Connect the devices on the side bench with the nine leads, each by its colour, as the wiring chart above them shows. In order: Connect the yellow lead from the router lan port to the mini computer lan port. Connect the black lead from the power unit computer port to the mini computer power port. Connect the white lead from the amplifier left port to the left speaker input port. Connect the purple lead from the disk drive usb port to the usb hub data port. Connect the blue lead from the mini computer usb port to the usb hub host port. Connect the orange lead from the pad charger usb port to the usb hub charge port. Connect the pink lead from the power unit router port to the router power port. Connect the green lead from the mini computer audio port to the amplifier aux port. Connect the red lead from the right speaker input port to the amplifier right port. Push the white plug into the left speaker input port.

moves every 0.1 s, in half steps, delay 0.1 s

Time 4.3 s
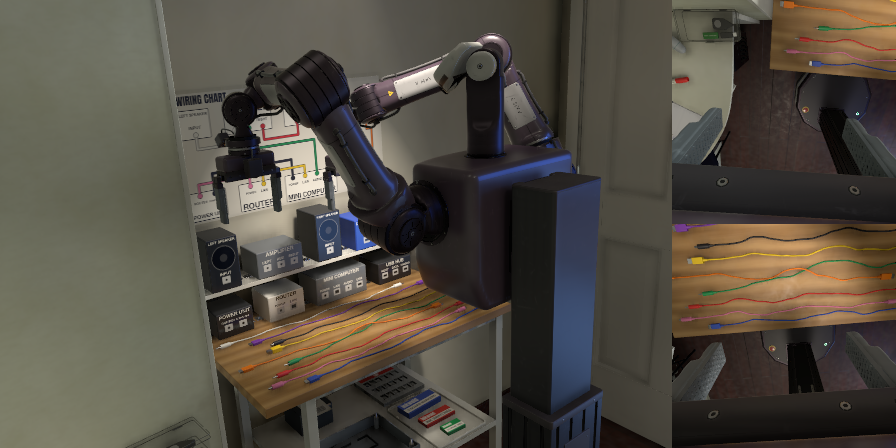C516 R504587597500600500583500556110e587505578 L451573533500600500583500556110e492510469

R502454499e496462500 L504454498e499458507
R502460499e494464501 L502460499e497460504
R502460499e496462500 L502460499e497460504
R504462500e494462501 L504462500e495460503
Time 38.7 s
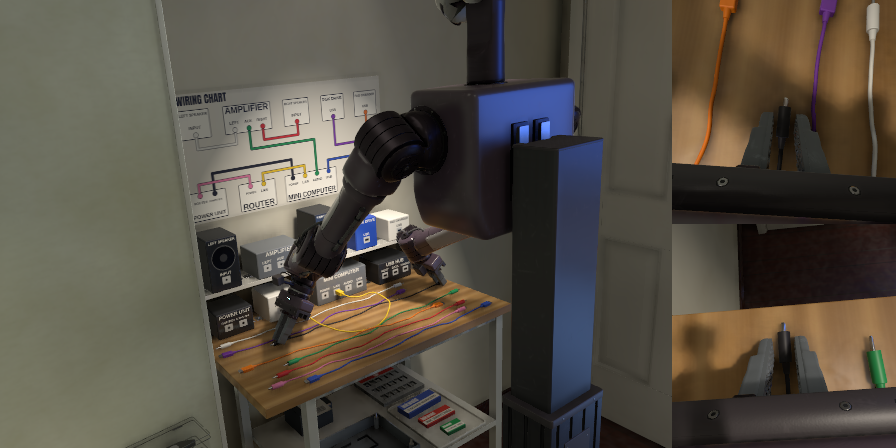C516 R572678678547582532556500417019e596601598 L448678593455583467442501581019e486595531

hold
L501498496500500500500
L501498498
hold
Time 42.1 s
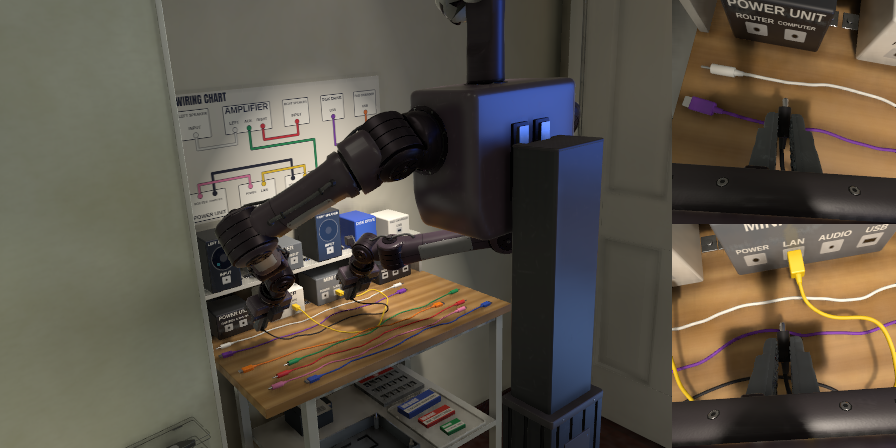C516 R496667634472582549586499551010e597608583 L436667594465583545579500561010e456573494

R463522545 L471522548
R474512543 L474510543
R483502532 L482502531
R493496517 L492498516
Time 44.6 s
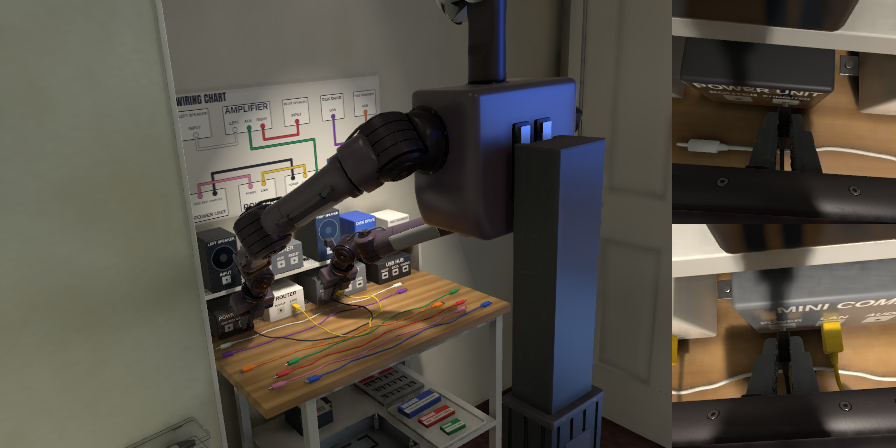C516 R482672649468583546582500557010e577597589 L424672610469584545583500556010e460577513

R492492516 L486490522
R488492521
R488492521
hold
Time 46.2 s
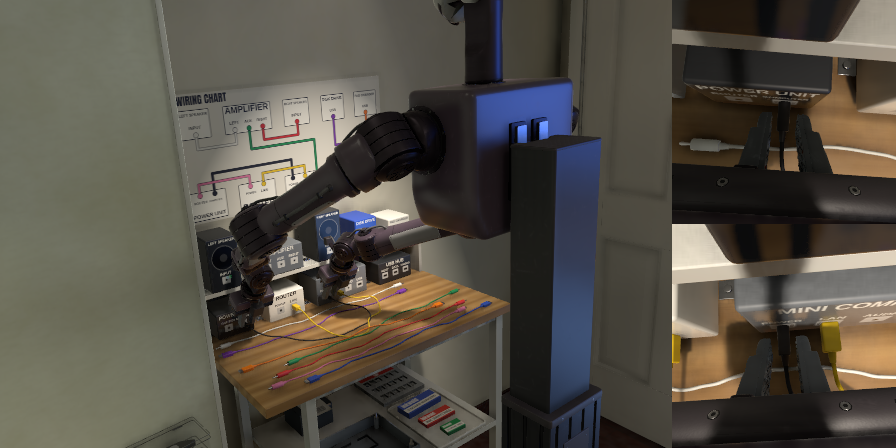C516 R482670649469584545582500557021e579598588 L425671610470584545583500556021e459576511

R557476454503520502504 L526476457503480502504e488490463
R564486461505528503500 L523484462505474503500
R567494468503532502500 L518492469505470503500
R567496480504534501500 L513496473505468503500
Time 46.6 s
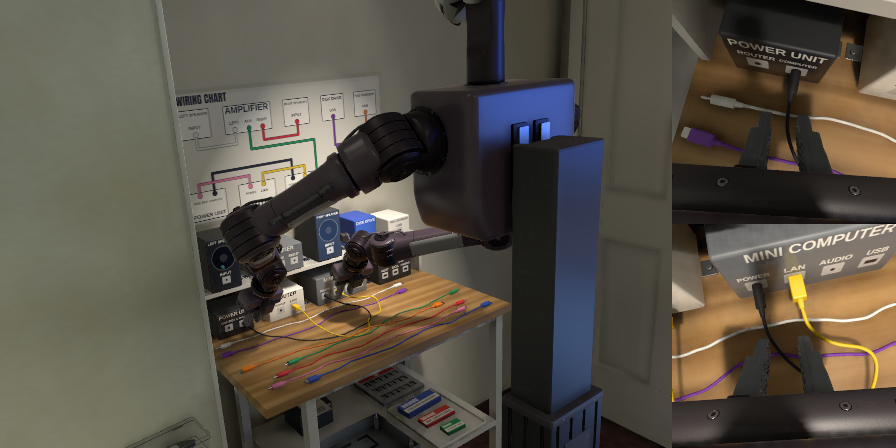C516 R495665639475582552591500542025e593606585 L430665600461582541573501568021e456574502

R568496492506536502500 L513496473504468505500
R570498511506536502500 L513494470503468507500
R570498528506534499500 L513494470504468505500
R569496537506534499500 L507498476504470505500
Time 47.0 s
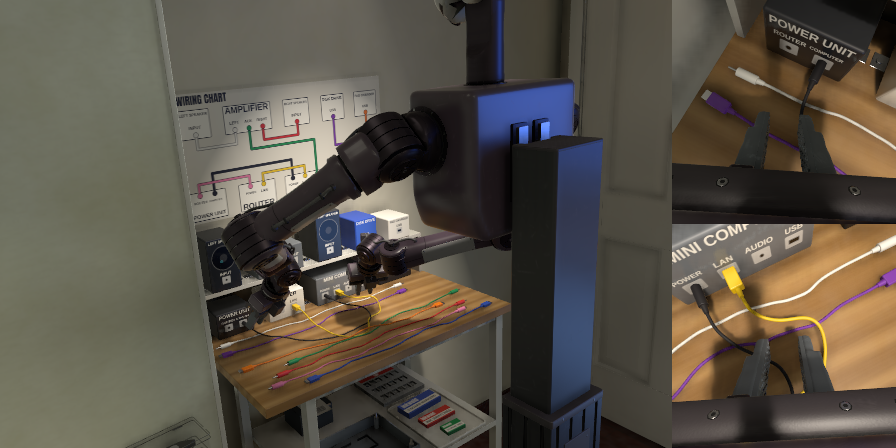C516 R508665638487580559598501520025e599607587 L433665594450580533556501583025e457577498

R569498541507536500500 L498502482501470506500
R568498543507536500500 L485504490501468506500
R568498543506534499500 L477508494503468507500e517520533
R562500544506532499500 L473510497503468507500e516518537
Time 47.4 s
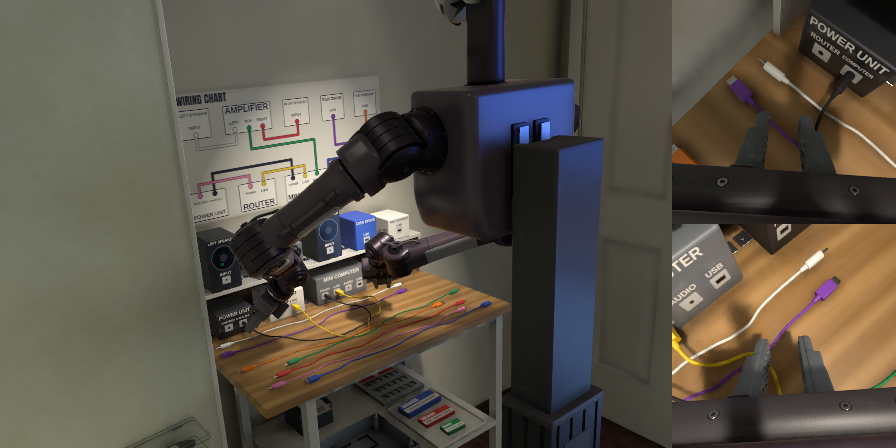C516 R523665647504577563600500494025e601606591 L432666590440577522535500594025e460581500

R557504548506534499500 L471510497501468506500
R544512553506534499500 L471508497501470506500
R530516556505532496500 L473508497500470507500
R523518556505532496500 L472510496500468507500
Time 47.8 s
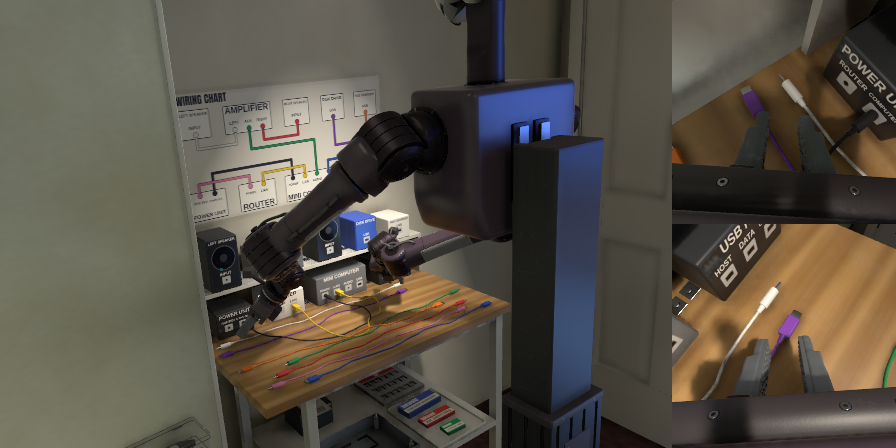C516 R535667660523574563594500465025e598604594 L424668590433574505508500600025e464585507

R519516554506528499500 L473510497500470507500
R513510531503516499500 L487504498499482504500
hold
hold
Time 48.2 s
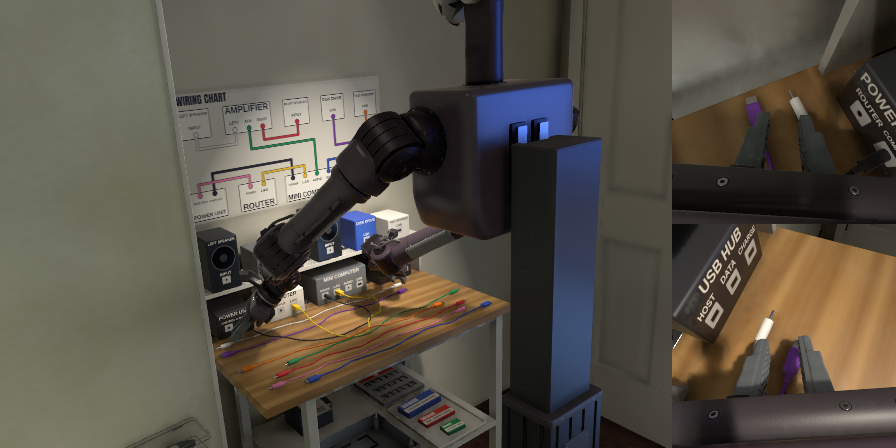C516 R538670669535572560587500450025e586599594 L419671590430571492490501599025e468588515

hold
hold
L501498498
R501502510
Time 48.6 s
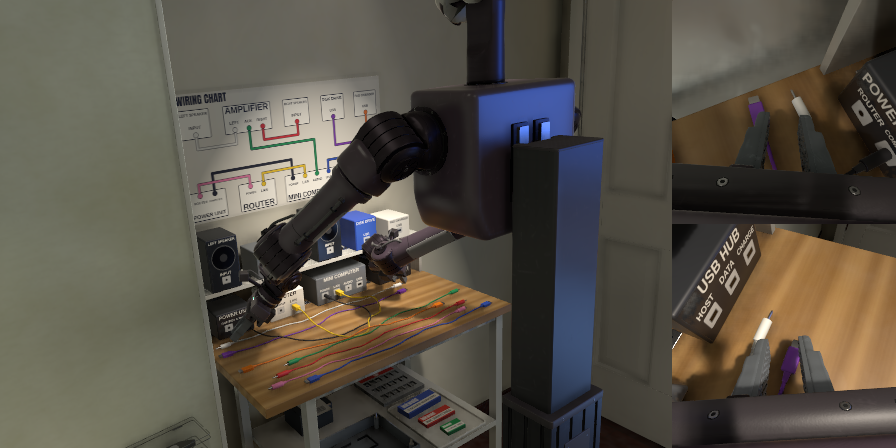C516 R538670669535572560587500450025e586599594 L419670589430571493490501600025e468588515

R499508526499502502500
R498510535498504503500
R499512538496504502500
R498514532499504502500
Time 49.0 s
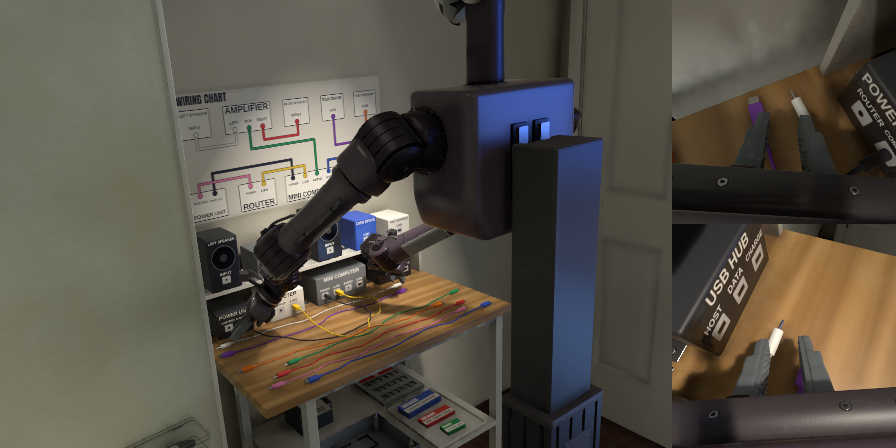C516 R537672674535573559586500449025e582597595 L419670589430571493490501600025e468588515

R498518521e458460516
R501518510499500502500
R506512502
R507506497
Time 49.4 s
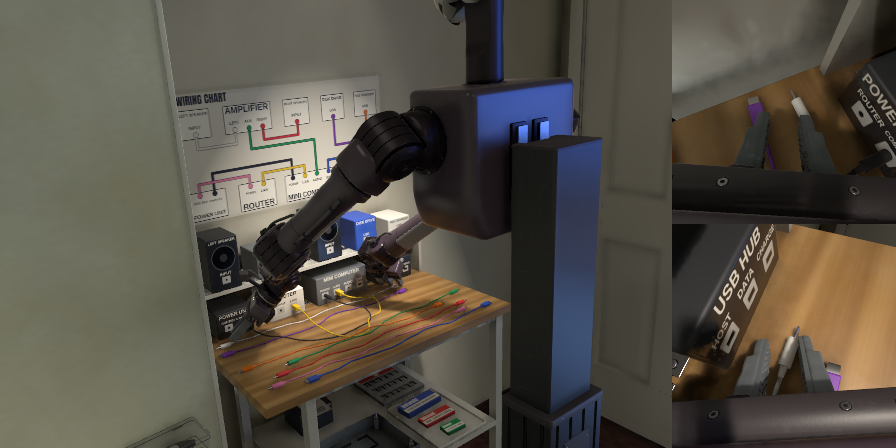C516 R536677680536574557585500447025e573589598 L419671589430571493490501600025e468588515

hold
hold
R505496496
R505496496500500500475
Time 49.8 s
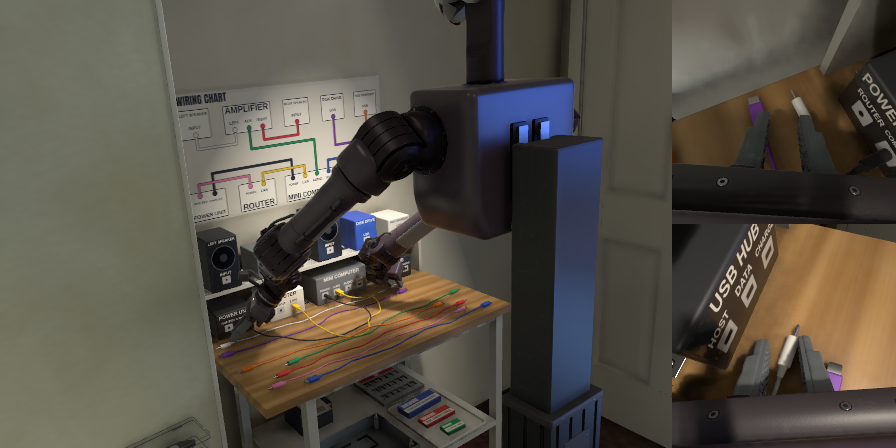C516 R536678680536574557585500447025e572587598 L419671589430571493490501600025e468588515

hold
hold
hold
hold
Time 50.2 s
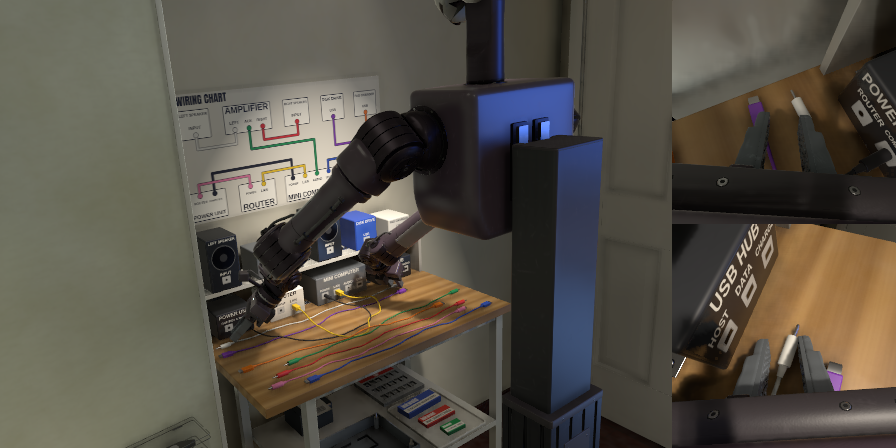C516 R536678680536574557585500447025e571587598 L419670589430571493490501600025e468588515

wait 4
L503498499
hold
hold
R498482484e523520498
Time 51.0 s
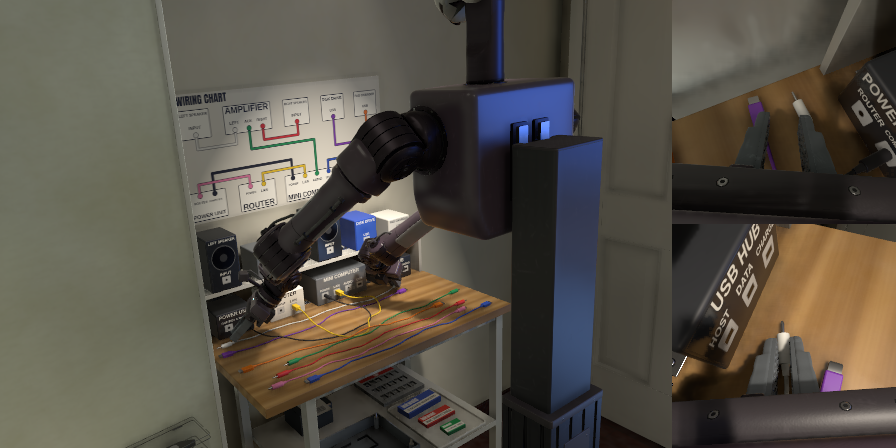C516 R536678680536574557585500447010e571587598 L419671589430571493490501600025e468588515

R488466471e535534494
R493466460
R503472452
R510478449
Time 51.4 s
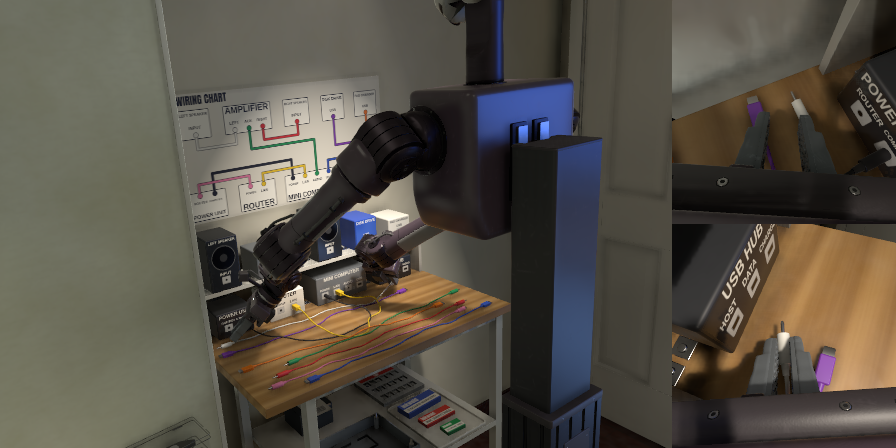C516 R534673675535574557585500447010e578594596 L419671589430571493490501600025e468588515

R511482455
R507488471
hold
hold
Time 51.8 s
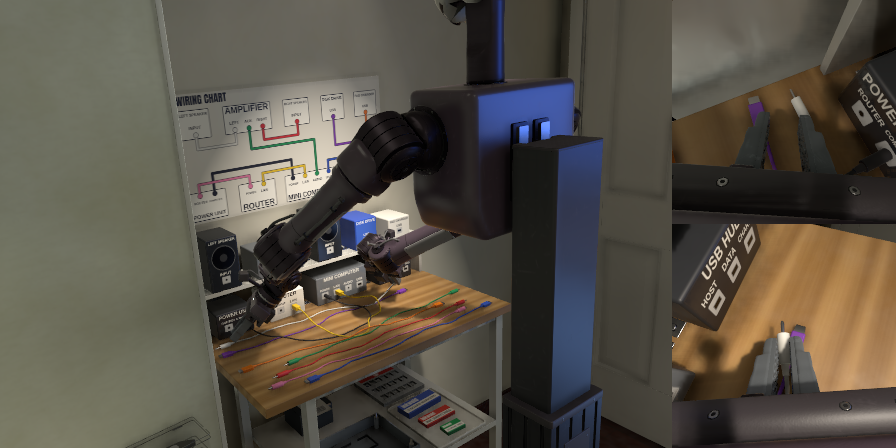C516 R535670666535574557585500447010e585598595 L419670589430571493490501600025e468588515

hold
hold
hold
R505498496
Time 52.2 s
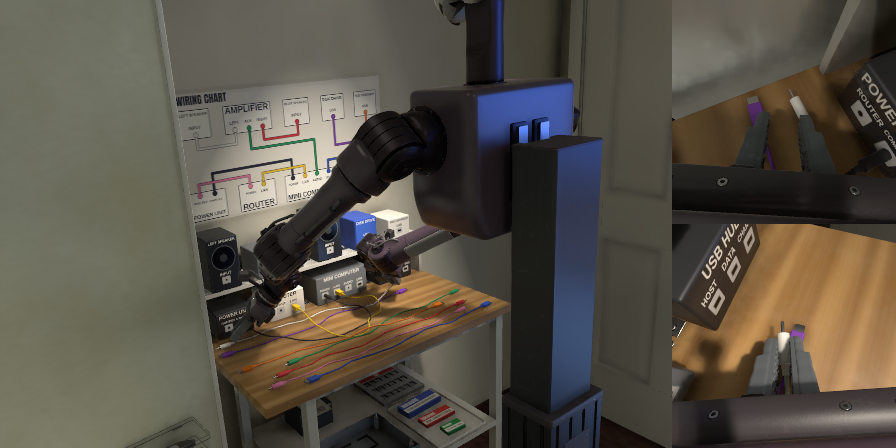C516 R535670665536574557585500447010e585598595 L419671589430571493490501600025e468588515

R505498496
hold
R504496498
hold
hold
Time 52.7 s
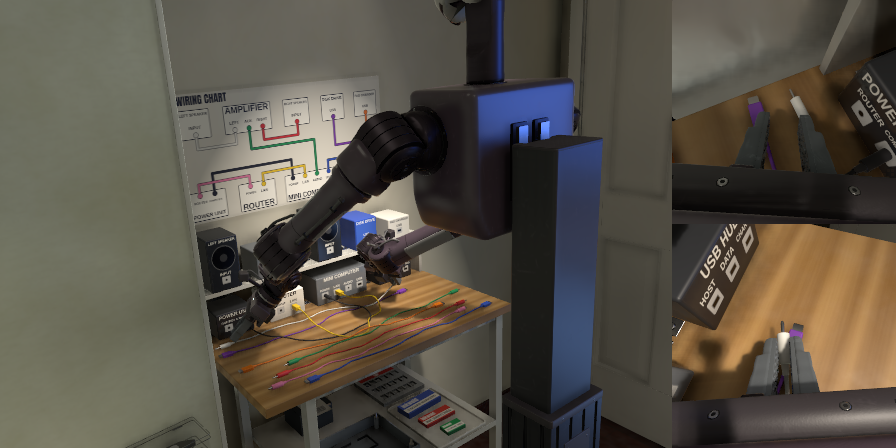C516 R535670665536574557585500447010e585598595 L419671589430571493490501600025e468588515

L488504507501494498500
L476510515502490497500
L473512518502488497500
L474512517502488497500
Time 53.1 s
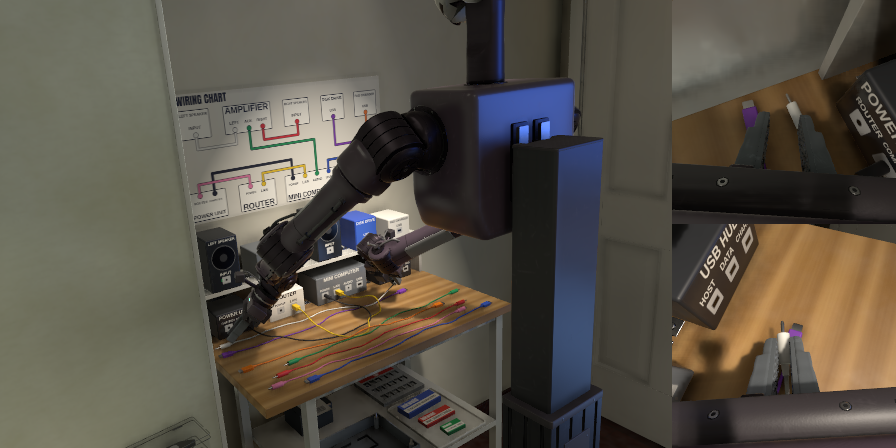C516 R535670665536574557585500447010e585598595 L416672591432572490486500599025e470588519

L485516512
L495516504500498500500
L499514497
L501508498
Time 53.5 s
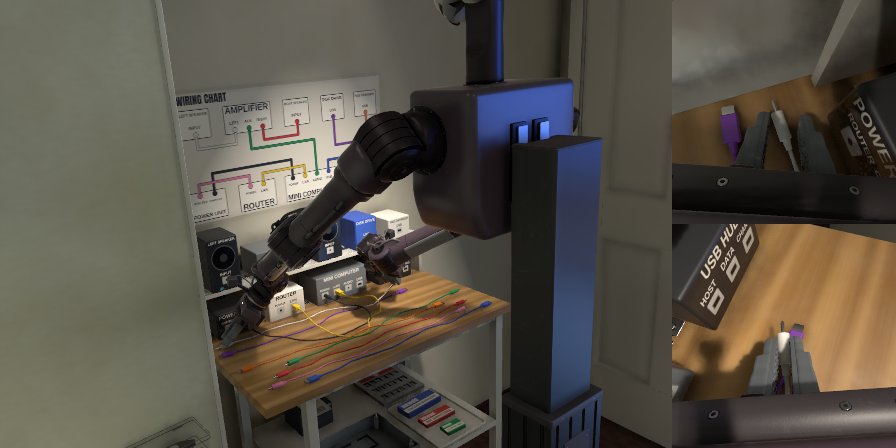C516 R535670665536574557585500447010e585598595 L412676593434574487480500598025e474588528

hold
L504498498
R503498499
L505498496500500500475
hold
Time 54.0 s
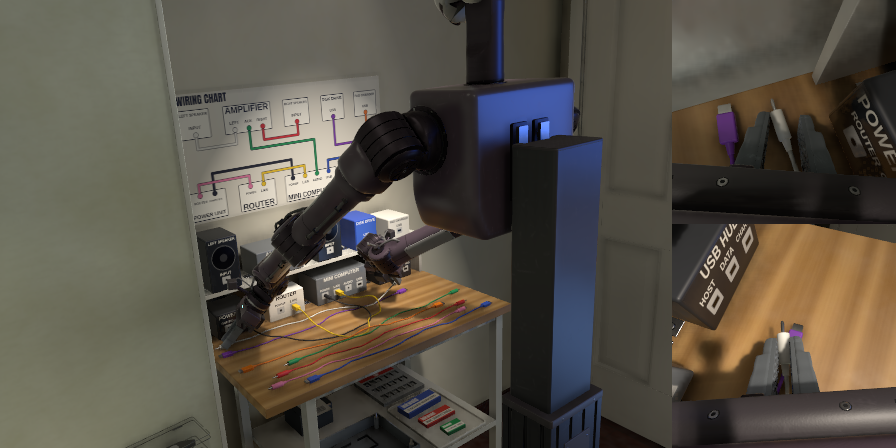C516 R535670665536574557585500447010e585598595 L411678594433573487481500598025e475588530

hold
hold
hold
hold
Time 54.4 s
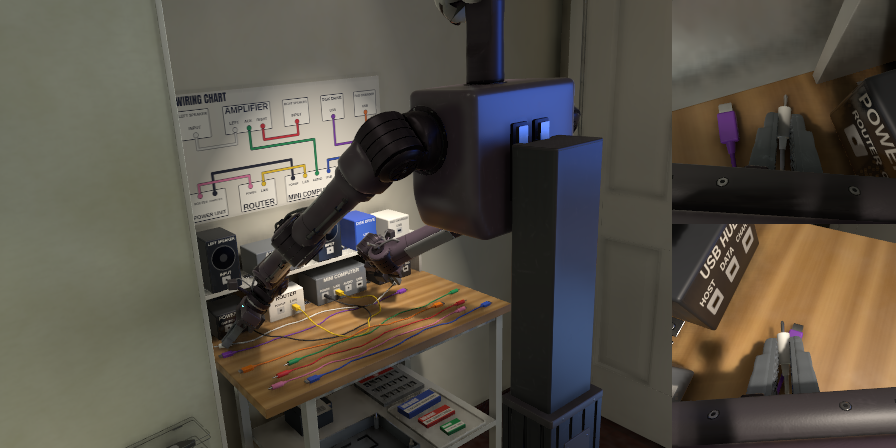C516 R535670665536574557585500447010e585598595 L412678593433573487481500598010e475588530

hold
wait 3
L503494495
hold
hold
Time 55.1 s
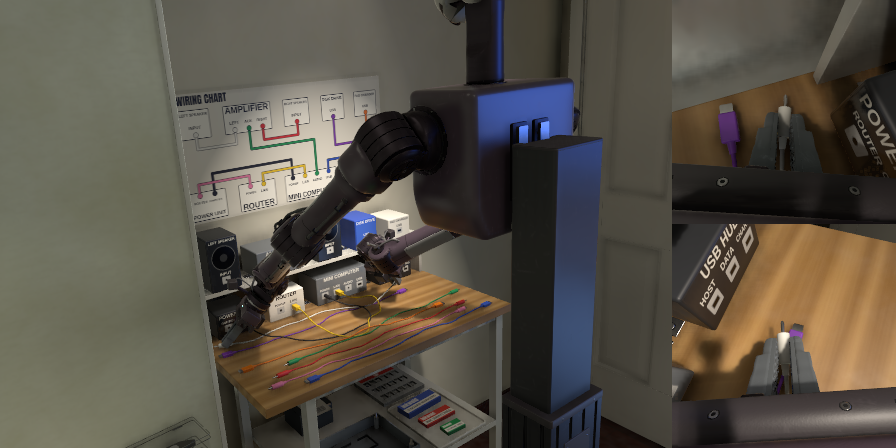C516 R535670665536574557585500447010e585598595 L411678593433573487480500598010e475588529

hold
R484484470502488504500 L522480488
R465472441504474508500 L540462476
R458468426506470509500 L544454467500504500500
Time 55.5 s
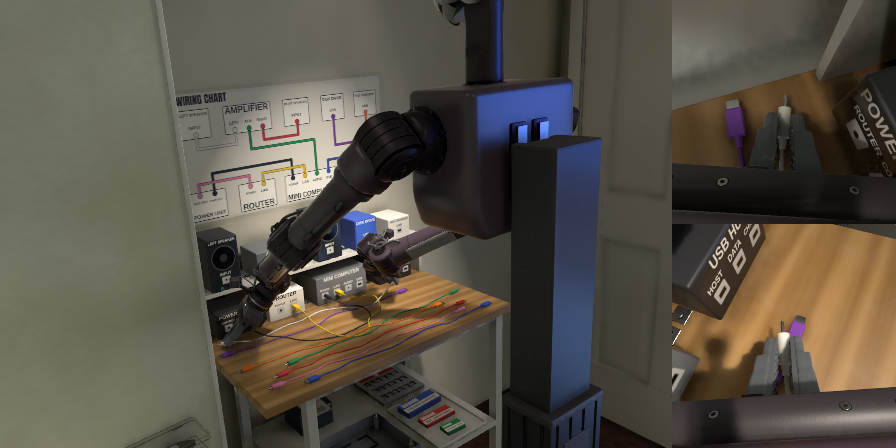C516 R532668661530574560588502453010e587600595 L414675592433574487481500598010e473588526

R453468430504472508500 L540452469500512500500e473498436
R445470439503472509500 L529456478502522501500e470486444
R438472444503470509500 L518462488500530500500
R433472448502470508500 L514464493500532500500
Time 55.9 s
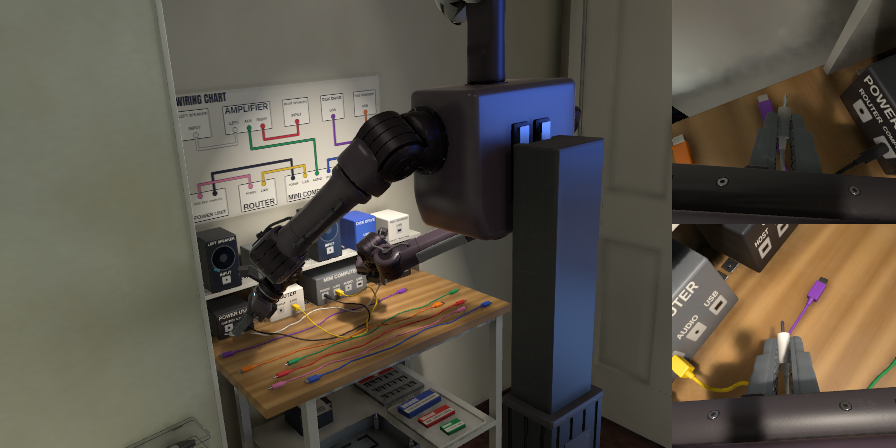C516 R520661646510573567596510474010e593602594 L422666586432573497494499600010e467588510

R430470451501470510500 L516464491502534501500
R427470451502472511500e492502490 L517464489503534499500
R427472451502472511500 L517462489501534498500
R427470451501470510500 L517462492500534500500
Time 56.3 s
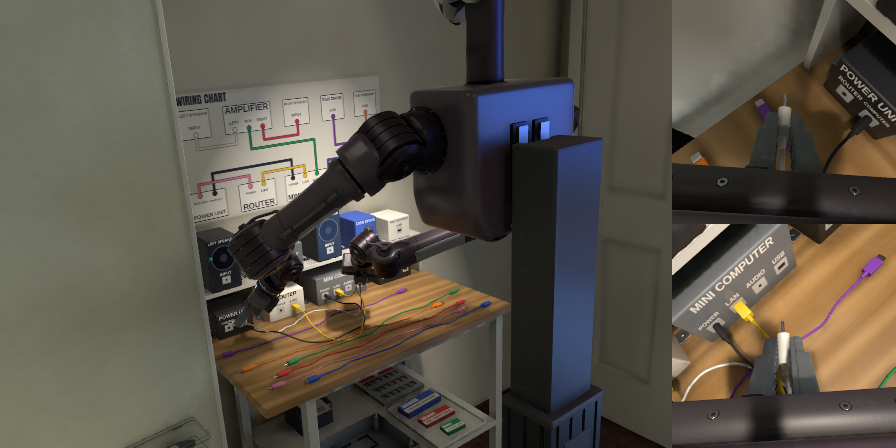C516 R506656636493572569598516494010e592603593 L424659585433573513517498599010e460581497

R427472451498470511500 L516464494502534501500
R427472451498470511500 L514462497503534499500
R428472452498470511500 L513462499501534498500
R428470452499470512500 L512462501501534498500
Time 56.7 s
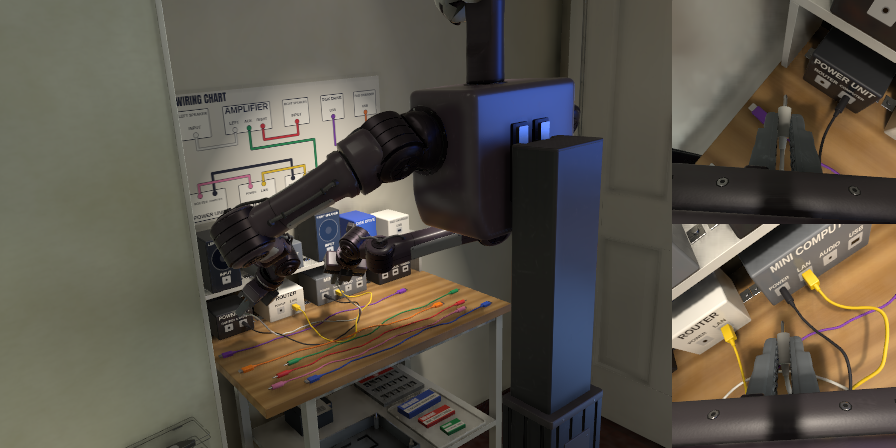C516 R489650625472571564596523516010e590604588 L427651584439573531542497591010e455571487

R430468451498470511500 L512458503503534499500
R428464452496470509500e479498484 L511458505502534501500
R431460456496470509500 L511460505500534500500
R432454462496470509500e478492493 L511460505501534498500
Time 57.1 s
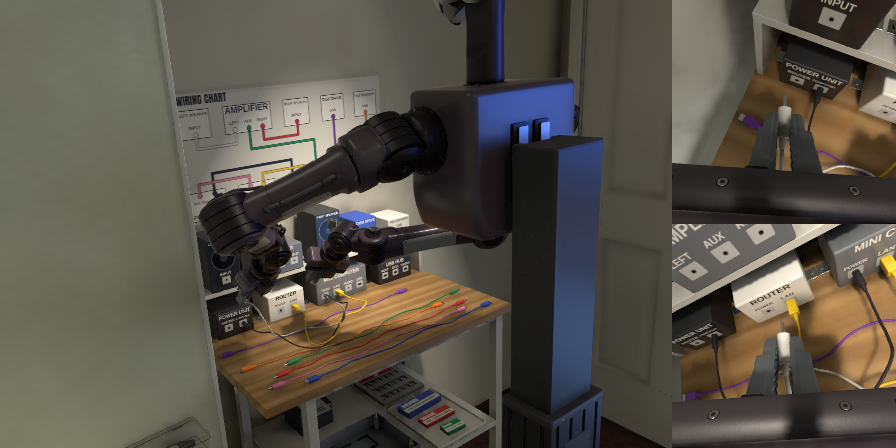C516 R470642613451570553586531539010e586604584 L430641585451573548567496574010e453562479

R435452468495472511500e476488501 L509460508501532498500
R440468493497478508500e470480509 L500470522501530498500
R447492518497484505500e463474519 L488486535501526498500
R458508537e464470522 L477504545500514500500
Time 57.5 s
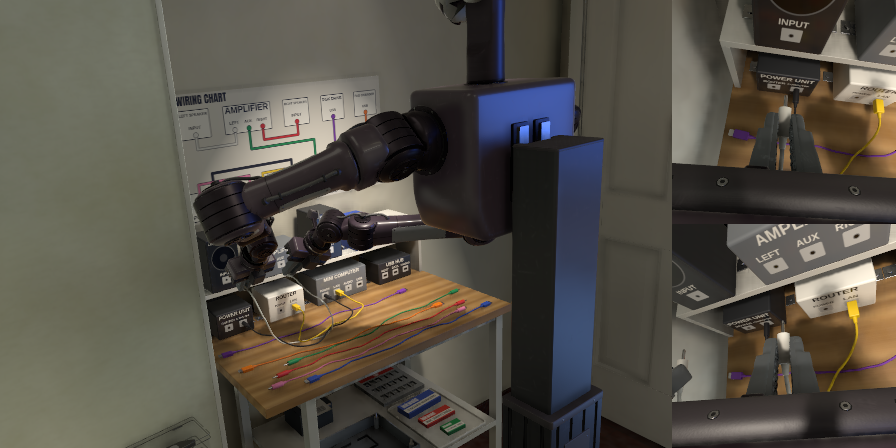C516 R455634609438567541576537554010e581601584 L430634588465573558583494556010e453557475

R469514542e465470520 L472516549500504500500
R479510539e471472519 L476512544e495520547
R487502530e475476512 L482504531
R494496516 L492496516
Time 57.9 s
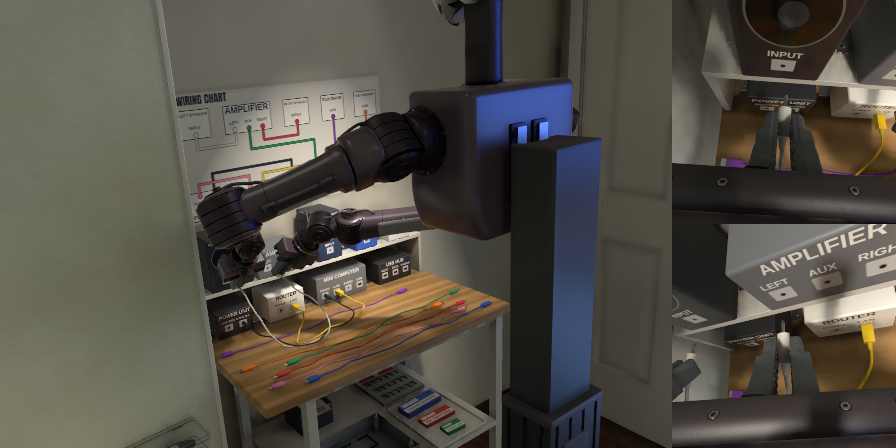C516 R448637617437567538574538555010e574595588 L423637599468574560585494552011e452561483

hold
hold
hold
hold
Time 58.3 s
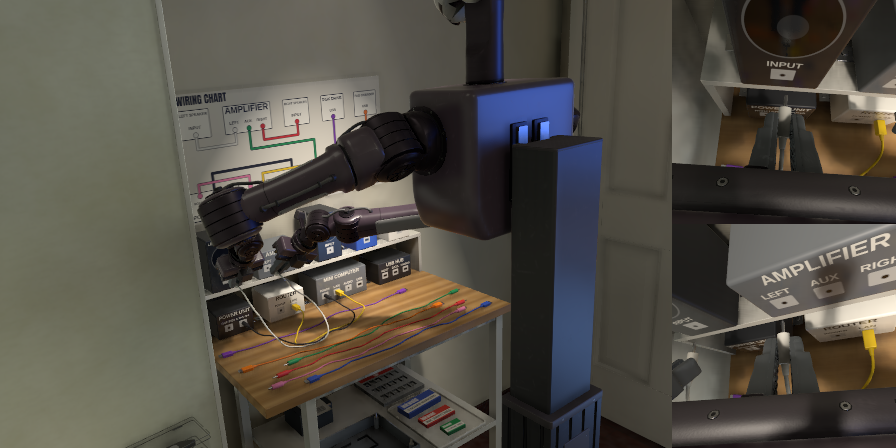C516 R447637618437567538574538555010e573594589 L423637599468573560585494553011e452561485

hold
R503498502 L502500501
R505500503 L502500501
hold
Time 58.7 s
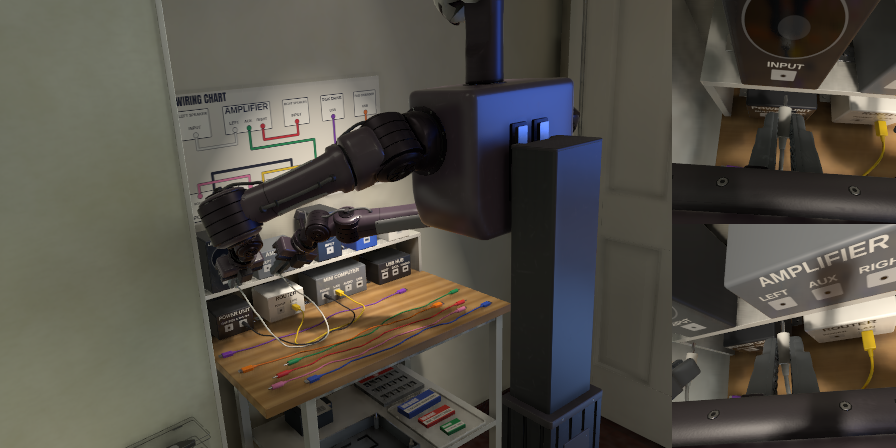C516 R447637619437567538574538555010e573594589 L422638600468573560585494553011e452561486

R504498501
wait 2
R499494504 L498494503
R493492510502500501500 L493492510
R493494510 L492492512
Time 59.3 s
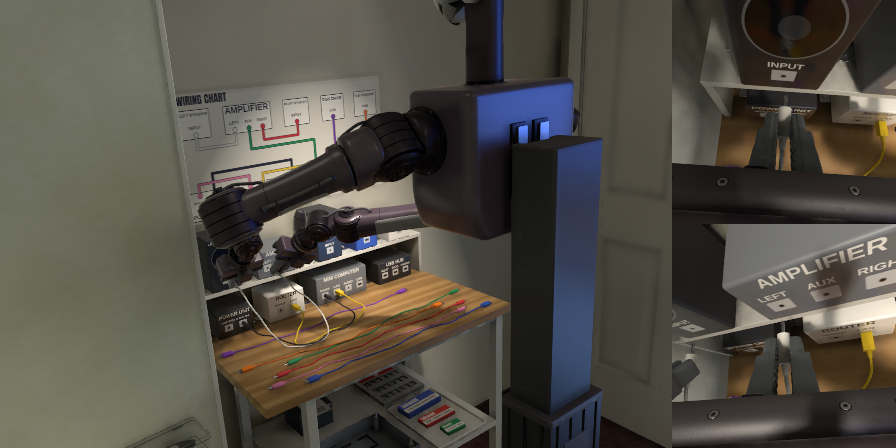C516 R447637619437567538574538555010e572593589 L422638600468574560585494553011e452562486

R496496509e486484510 L496496509501500503500
R495494511e485480512 L496496509
R496496514e483480508 L495496511
R494496516e479478506 L493496514
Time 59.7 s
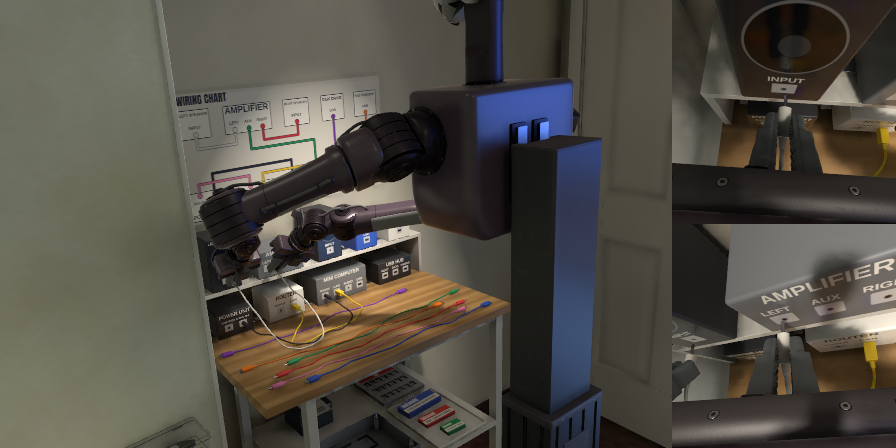C516 R445637622437567539574538555010e570591591 L420637603467573560585495553011e451562488

R488494521e477474506 L491498518
R490494515 L487496520
R493494510 L482494524
R490492515 L481494525
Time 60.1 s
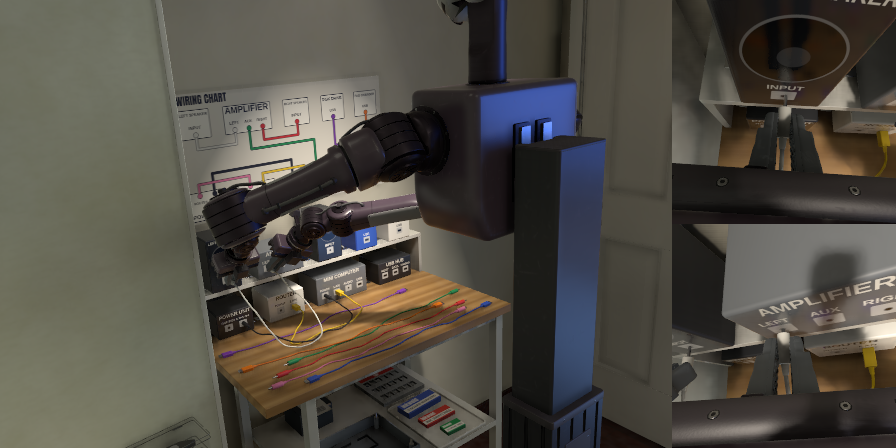C516 R444637624437568538575538555010e567587592 L419637604468574559585495552011e451563491

R487492520
R487492520e490484508
Re494488508
hold
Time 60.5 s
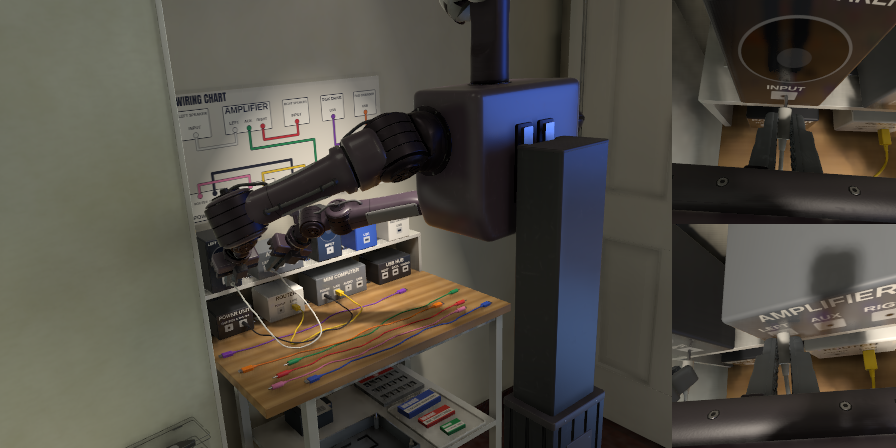C516 R443637625438568538575538555010e565585592 L419637604469575558585495552011e452564493

hold
R498494506501500503500 L493492510503498502500
R503496499502500501511 L502496501502500501500
R504498498502500501500 L503498499502500501500
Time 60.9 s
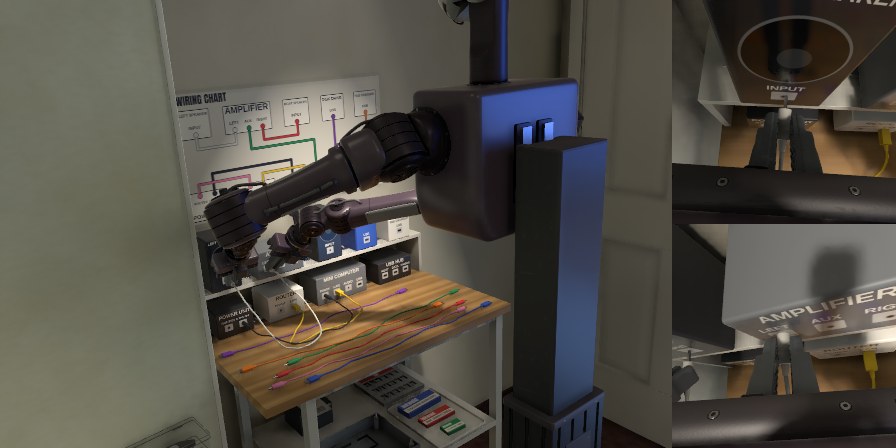C516 R443637625438569538575538555010e566586593 L419638604469576558585495552011e451564493

hold
hold
R504496498 L503496499500498500500
L511498488492494494500
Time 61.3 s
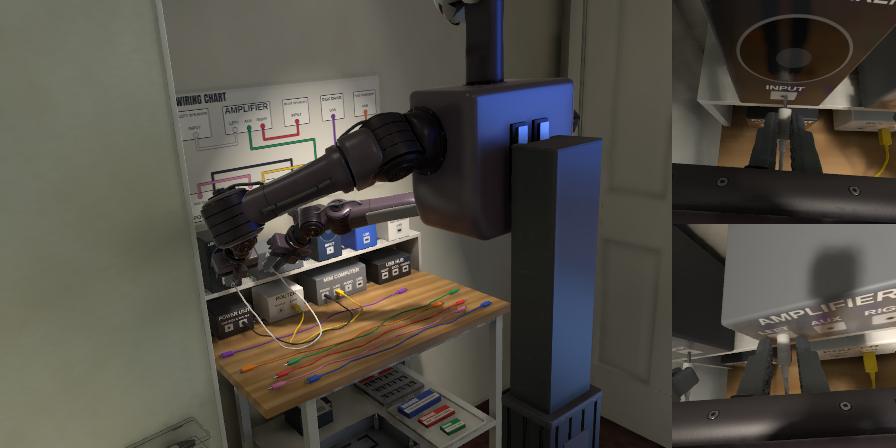C516 R443637625438568538575538555021e567587593 L419638604469575558586495552011e451563492

L520500477483492489500
L517498482488494492500
hold
hold
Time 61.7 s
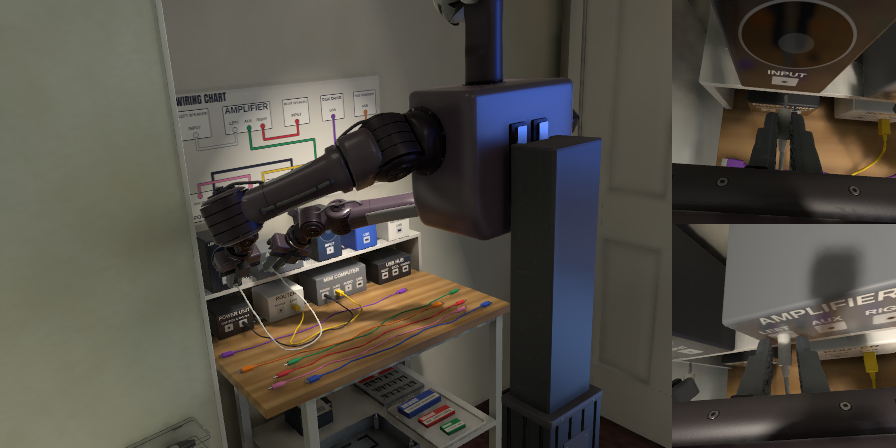C516 R443637625438568538575538555021e567587593 L421638601471581551583495556011e451563492

hold
hold
hold
R504496498
hold
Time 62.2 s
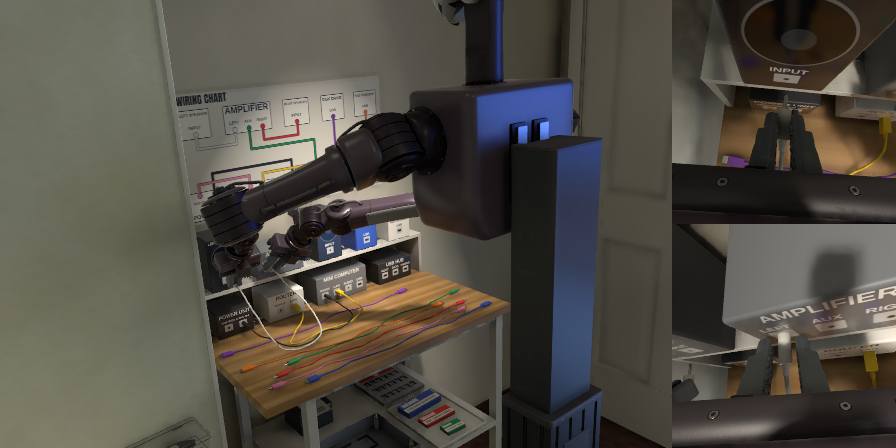C516 R443637625438568538575538555021e567587593 L421638601471581551583495556011e451563492

hold
hold
L498496503498500499500
L493494510497500498500
L492494512
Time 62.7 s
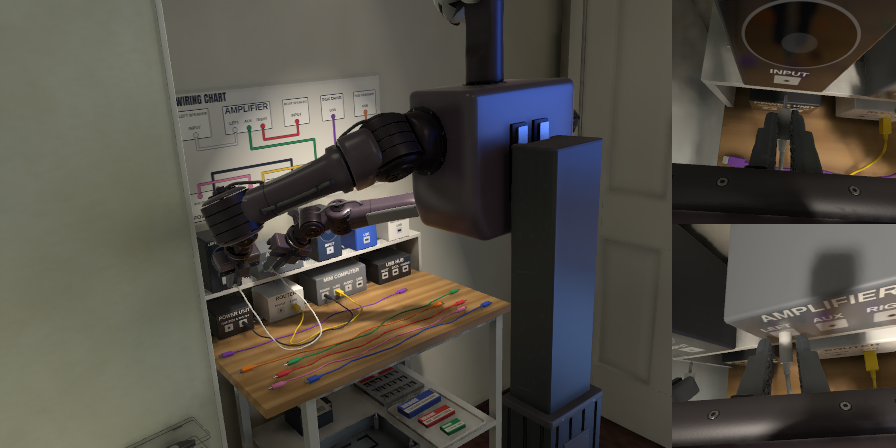C516 R443637625438568538575538555021e567587593 L421638602472582550583495556011e451563493

L495496511
L496496509
L495496511
L493496514
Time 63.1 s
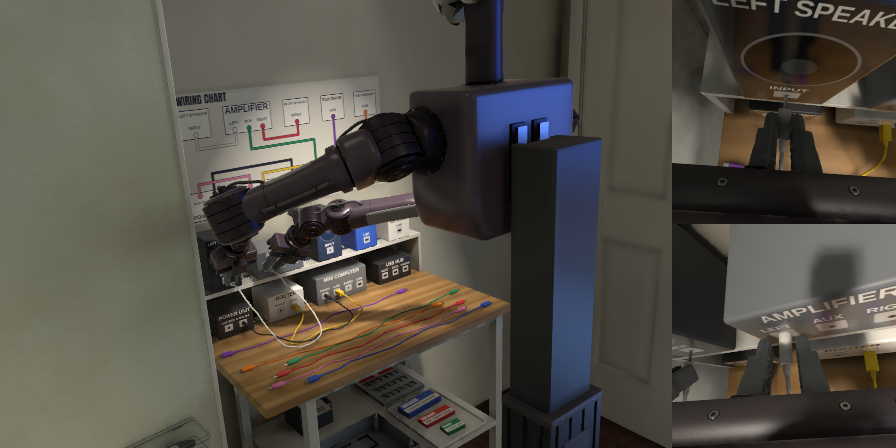C516 R443637625438568538575538555021e567587593 L419637604472582549583495556011e451563496

L489494519
L486494522
L486492522502498501500
hold
